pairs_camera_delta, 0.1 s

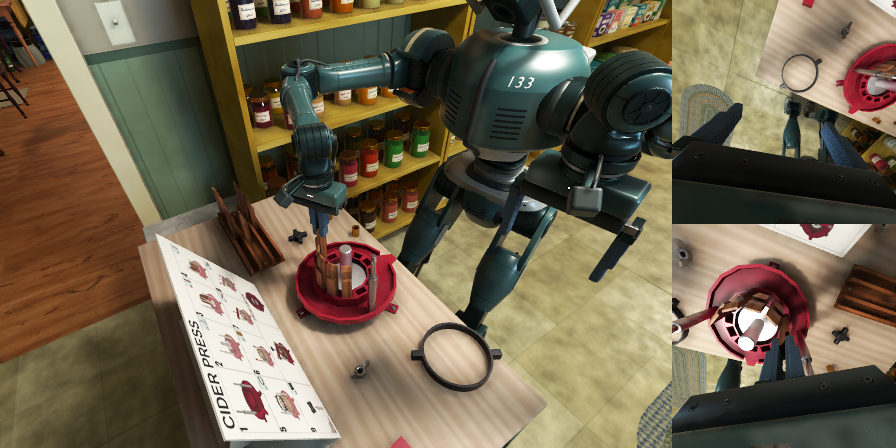R -34 11 748, 4 75 66, -88 -29 37, 6. L 289 30 467, 4 75 66, -67 -47 57, 110. Base. Camera 1438, -4 -75 -66

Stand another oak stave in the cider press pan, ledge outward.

R: position x=+0 y=+3 z=+2 rotation rx=+0.0 ry=+0.1 rz=+0.0 grip=-6 | L: position x=+0 y=+0 z=+0 | base forward=+0 left=+0 turn_left=+0.0
